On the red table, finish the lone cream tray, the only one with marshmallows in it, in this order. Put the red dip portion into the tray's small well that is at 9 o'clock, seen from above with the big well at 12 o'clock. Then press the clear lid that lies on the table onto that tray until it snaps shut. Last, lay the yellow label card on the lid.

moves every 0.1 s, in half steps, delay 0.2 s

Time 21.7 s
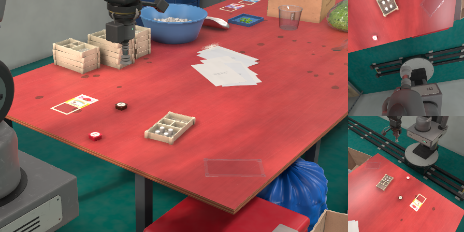C526 R476602528500600500580500441040e438503467

hold
B500505500
B500518500
B500533500
B500545500
B500551499
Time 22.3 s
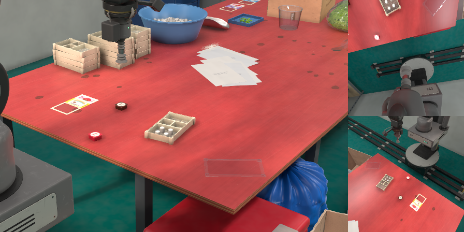C526 R470602532500600500580500441040e432503471

B500550499
B500541500
B500527500
B500511500
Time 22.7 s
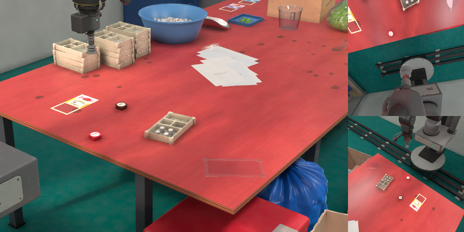C526 R455602543500600500580500440040e419503481

hold
hold
hold
hold
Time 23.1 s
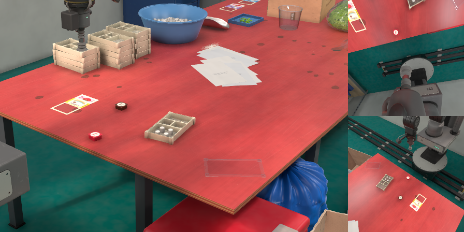C526 R451602546500600500580500440040e413503485

hold
R500512506500496500500
R501528512500492500500
R503552522500484500500
R502572532500476500500
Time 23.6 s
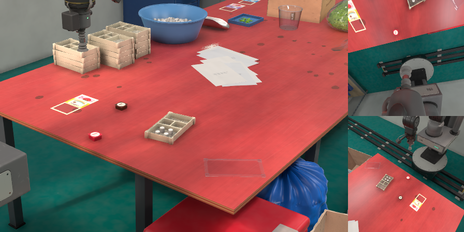C526 R451603547500600500581500441040e413504486

R504590540500472500500
R504602542500468500500
R504608544502466500500
R504606542502468500500
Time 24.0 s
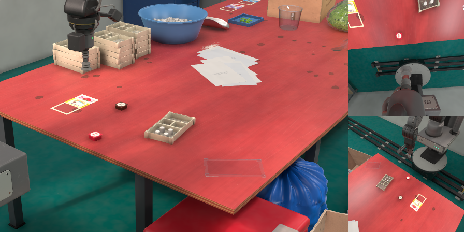C526 R452619553500600499589500455040e421510497

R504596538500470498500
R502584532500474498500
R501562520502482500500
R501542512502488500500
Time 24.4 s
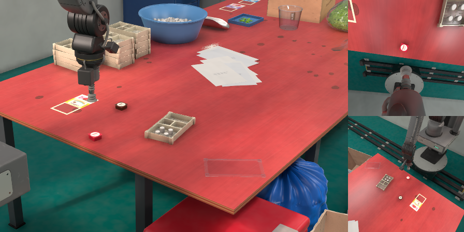C526 R453642563500600499598500478040e430524513

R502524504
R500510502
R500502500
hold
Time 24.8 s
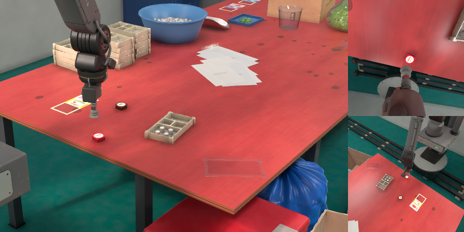C526 R453652566500600500599500488040e433532518

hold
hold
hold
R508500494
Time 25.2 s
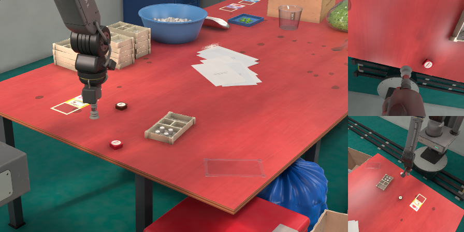C526 R453653566500600500599500488040e433532518

R517500487
R531500476
R542500468
R538502472
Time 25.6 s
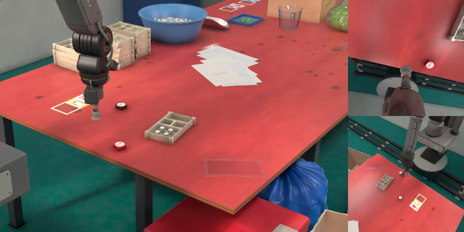C526 R455653564500600500599500488040e434532518

R523506481
R511506491
R504504498
hold
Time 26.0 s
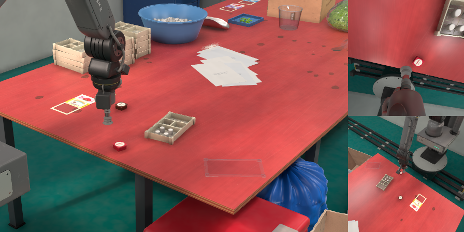C526 R462653559500600500599500488040e439532514

hold
hold
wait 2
R511496491
R523492481
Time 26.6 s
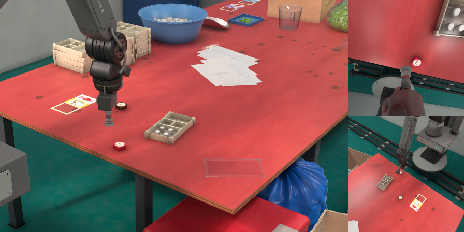C526 R463654558500600500599500488040e439532514

R529492478
R527494479
R517500487
R506504496
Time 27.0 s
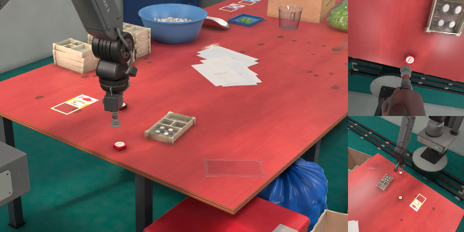C526 R467652555500600500599500488040e441531512

hold
hold
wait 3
R500514500
R500526498
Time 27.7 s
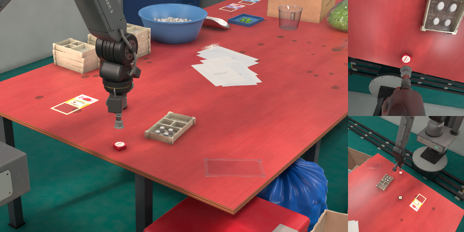C526 R469653554500600500599500488040e442532511

R500534498
R500538500
R500536502
R500528500500500500460
